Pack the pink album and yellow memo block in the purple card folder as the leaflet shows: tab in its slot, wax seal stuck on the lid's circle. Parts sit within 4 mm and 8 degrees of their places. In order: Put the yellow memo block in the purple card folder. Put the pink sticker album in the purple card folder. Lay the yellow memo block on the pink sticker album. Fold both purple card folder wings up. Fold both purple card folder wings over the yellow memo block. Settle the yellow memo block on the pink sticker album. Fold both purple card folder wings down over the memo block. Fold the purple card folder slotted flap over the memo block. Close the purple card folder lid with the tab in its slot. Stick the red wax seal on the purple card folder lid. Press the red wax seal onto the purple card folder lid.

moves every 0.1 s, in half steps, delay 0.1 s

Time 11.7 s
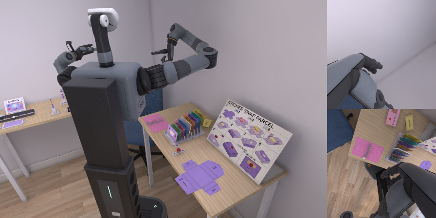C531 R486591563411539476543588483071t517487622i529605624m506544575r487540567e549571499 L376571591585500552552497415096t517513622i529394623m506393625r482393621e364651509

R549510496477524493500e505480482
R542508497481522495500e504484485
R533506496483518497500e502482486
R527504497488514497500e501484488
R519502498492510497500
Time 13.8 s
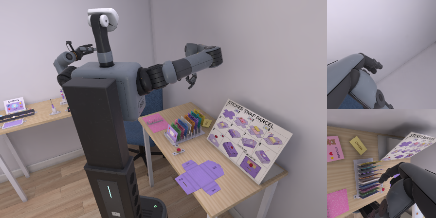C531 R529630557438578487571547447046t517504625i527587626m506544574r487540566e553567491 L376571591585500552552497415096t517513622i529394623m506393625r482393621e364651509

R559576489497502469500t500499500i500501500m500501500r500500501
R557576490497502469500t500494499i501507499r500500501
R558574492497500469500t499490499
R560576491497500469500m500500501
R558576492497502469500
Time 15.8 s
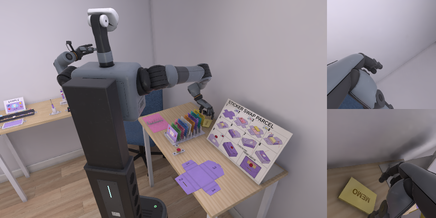C531 R565695552493598480581494442049t517502624i528590625m506544575r487540567e544594506 L376571591585500552552497415096t517513622i529394623m506393625r482393621e364651509

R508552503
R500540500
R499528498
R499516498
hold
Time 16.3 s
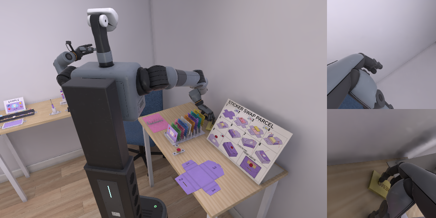C531 R567705553494598480581493441050t517502624i528591624m506544575r487540567e538604510 L375571591585500552552497415096t517513622i529394623m506393625r482393621e364651509

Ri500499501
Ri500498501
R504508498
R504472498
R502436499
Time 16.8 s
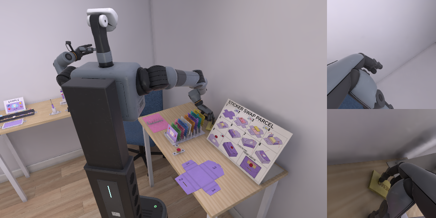C531 R567705553495598480581492442049t517502624i528591625m506544575r487540567e538604511 L375571591585500552552497415096t517513622i529394623m506393625r482393621e364651509

R502442499
R499474498
Ri500501500
hold
R500502500
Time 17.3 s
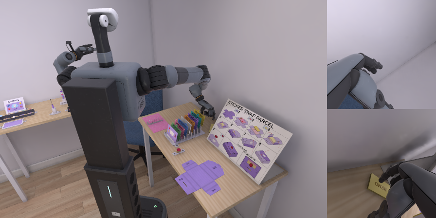C531 R567695553493598480581494442049t517502624i528590625m506544575r487540567e543596508 L376571591585500552552497415096t517513622i529394623m506393625r482393621e364651509

hold
R510498483500498500500
R525492454501492502500
R537488435501486502500
R543486429501486502500
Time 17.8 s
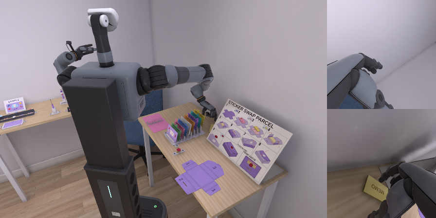C531 R571695547493598480583495445049t517502624i528591625m506544575r487540567e546594504 L376571591585500552552497415096t517513622i529394623m506393625r482393621e364651509

R532490444501490502500
R514496472
R500498496498498501500e500494504
hold
hold
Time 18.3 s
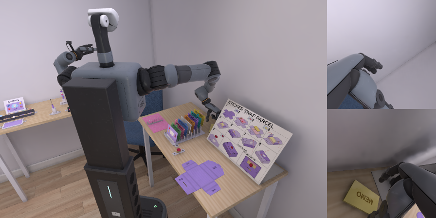C531 R576693537494598480587496451049t517502624i528591625m506544575r487540567e552587495 L376571591585500552552497415096t517513622i529394623m506393625r482393621e364651509

R502500499
R503514497
R507538495501500497500
R505550496
R501542497
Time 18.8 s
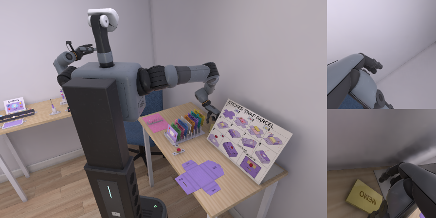C531 R577698537494598480587495451049t517502624i528591625m506544575r487540567e551589496 L376571591585500552552497415096t517513622i529394623m506393625r482393621e364651509

R500532500
R500526500
R499518498
R499508498
hold
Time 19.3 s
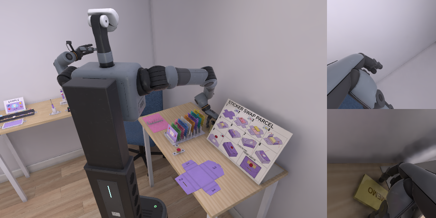C531 R577705537495598480587495451049t517502624i528591625m506544575r487540567e549596499 L376571591585500552552497415096t517513622i529394623m506393625r482393621e364651509

hold
hold
R500502500
R500506500
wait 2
Rt501500500
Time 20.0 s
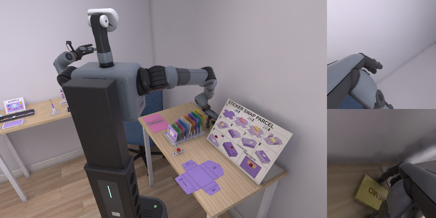C531 R577706537495598480587495450049t516502624i528591625m506544575r487540567e549596499 L376571591585500552552497415096t517513622i529394624m506393625r482393621e364651509

hold
Rt501502500i500498500
R500500500t501507500i499493500
R500496500t501511500i499489500
R500494500t500511500i499489500
Rt500510500i499489500
Rt500509500i499488500
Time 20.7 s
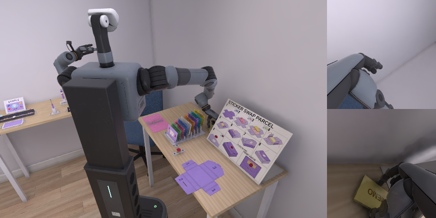C531 R577705537495598480587495451034t517512624i527580625m506544575r487540567e549595498 L376571591585500552552497415096t517513622i529394623m506393625r482393621e364651509

Rt501500500i500498499
Rt501506499i500493498m500500498r500500498
Rt501507499i500492498m500500497r500500497
Rt500509499i499491499m500500497
Rt501508499i499490498m500500497r500500497
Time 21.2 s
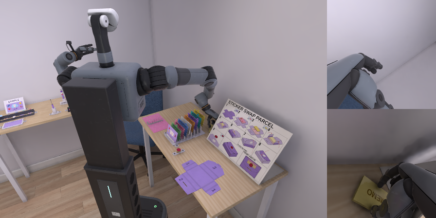C531 R577705537495598480587495451024t517518623i526573624m506544573r487540564e549595498 L376571591585500552552497415096t517513622i529394623m506393625r482393621e364651509

Rt501507499i499490498m500500497r500500497
Rt501508499i499489498m500500497r500500497
Rt501509499i499488498m500500497r500500497
hold
R499502498i499488497m500500497r500501497
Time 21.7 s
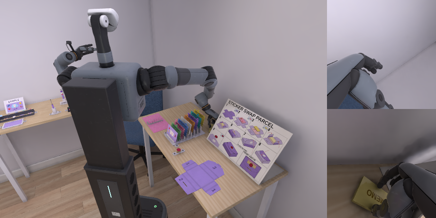C531 R577705537495598480587495450023t516519623i526572625m506544568r487540560e549595498 L376571591585500552552497415096t517513622i529394623m506393625r482393621e364651509

R500490500
R502474499m500500497
R500442500500502500500t501506499i499493498m500500497r500501499
R496414502500504500500t501503500i500497500m500501498
R493398505500506500500i500496499m500501500r500501500
